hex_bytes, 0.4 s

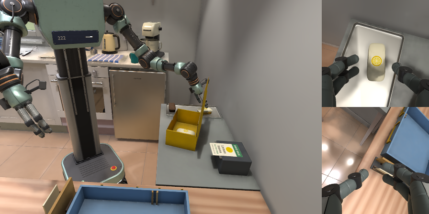R -342 341 479, 50 86 -13, 44 -38 -81, 23, tips 0 -21 145, 12 20 146, -12 20 146. L 276 487 1013, 49 87 10, 20 0 -98, 57, tips 0 38 146, 12 -36 147, -12 -36 147. Base. Camera 562, 2 46 89, 100 -4 0

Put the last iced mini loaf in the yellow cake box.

7FF802802800800800D058008008008008008008008008008158098048008008008CF800800800800800800800800800800800800
